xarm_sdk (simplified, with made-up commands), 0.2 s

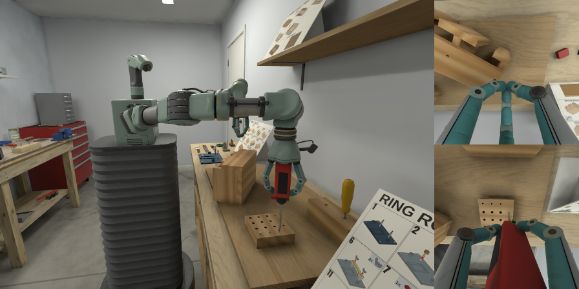R 511 -612 197, 2 0 -100, -49 -87 -1, 34, tips 0 -18 144, 25 14 144, -26 10 145. L 534 -91 264, 1 -2 -100, -47 88 -2, 2, tips 0 9 147, 8 -5 147, -8 -5 147. Base. Camera 221 -1138 462, 18 96 -22, 98 -18 -1
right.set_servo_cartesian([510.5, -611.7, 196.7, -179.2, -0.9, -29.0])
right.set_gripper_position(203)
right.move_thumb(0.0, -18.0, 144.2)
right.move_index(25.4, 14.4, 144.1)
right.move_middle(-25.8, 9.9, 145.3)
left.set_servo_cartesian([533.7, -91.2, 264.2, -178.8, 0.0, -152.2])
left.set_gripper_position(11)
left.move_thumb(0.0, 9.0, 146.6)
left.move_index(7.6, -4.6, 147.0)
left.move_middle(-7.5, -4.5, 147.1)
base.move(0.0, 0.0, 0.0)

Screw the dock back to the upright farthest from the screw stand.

right.set_servo_cartesian([510.2, -612.2, 195.3, -179.3, -0.8, -29.1])
right.set_gripper_position(115)
right.move_thumb(-3.0, 16.7, 118.1)
right.move_index(-8.7, -5.7, 123.0)
right.move_middle(24.9, -12.5, 92.3)
left.set_servo_cartesian([534.1, -91.7, 263.9, -178.9, 0.0, -152.2])
left.set_gripper_position(0)
left.move_thumb(0.0, 5.5, 146.6)
left.move_index(2.7, -1.7, 145.6)
left.move_middle(-2.1, -1.6, 145.7)
base.move(0.0, 0.1, 0.0)
